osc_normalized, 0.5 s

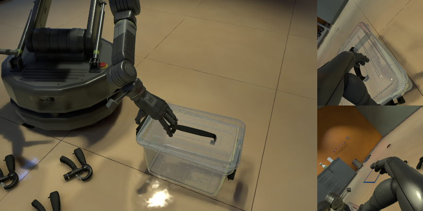R 343 -64 429, 17 98 -3, 98 -17 13, 96, tips 15 -12 123, 21 106 124, 4 106 125, -13 107 122, -28 104 102. L 428 413 218, -16 7 -98, -42 -91 1, 96, tips 15 15 121, 21 -109 123, 4 -109 124, -13 -110 120, -28 -108 100. Camera 1126 407 872, -78 2 -62, 1 100 2

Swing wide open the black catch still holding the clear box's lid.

[0.000, 0.000, 0.000, 0.000, 0.000, 0.000, -1.00, 0.000, 0.000, 0.000, 0.000, 0.000, 0.000, 0.000, 0.000, 0.000, 0.000, 0.000, 0.000, 0.000, 0.000, 0.000, -0.020, -0.028, -0.159, 0.013, -0.010, 0.000, -1.00, 0.000, 0.000, 0.000, 0.000, 0.000, 0.000, 0.000, 0.000, 0.000, 0.000, 0.000, 0.000, 0.000, 0.000, 0.000]
